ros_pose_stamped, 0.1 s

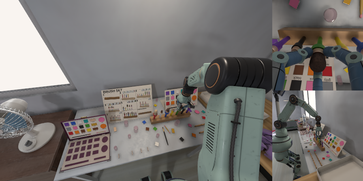R 437 -253 132, -1 -6 -100, 50 87 -6, 23, tips 0 -18 146, 17 10 146, -18 11 146. Base. Camera 56 193 730, 73 -15 -67, -20 -98 0
pose: {position: {x: 0.4369, y: -0.2534, z: 0.1317}, orientation: {x: 0.258, y: 0.966, z: -0.029, w: 0.001}}
gripper: {position: 0.0233}
thumb: {thumb_x: 0.0000, thumb_y: -0.0185, thumb_z: 0.1458}
index: {index_x: 0.0171, index_y: 0.0102, index_z: 0.1460}
middle: {middle_x: -0.0177, middle_y: 0.0105, middle_z: 0.1462}
base: {forward: 0.0000, left: 0.0000, turn_left: 0.000}

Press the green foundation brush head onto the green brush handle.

pose: {position: {x: 0.4374, y: -0.2538, z: 0.1321}, orientation: {x: 0.259, y: 0.965, z: -0.030, w: 0.001}}
gripper: {position: 0.0084}
thumb: {thumb_x: 0.0000, thumb_y: 0.0011, thumb_z: 0.1351}
index: {index_x: -0.0087, index_y: -0.0032, index_z: 0.1300}
middle: {middle_x: 0.0085, middle_y: -0.0055, middle_z: 0.1292}
base: {forward: -0.0001, left: 0.0000, turn_left: 0.000}
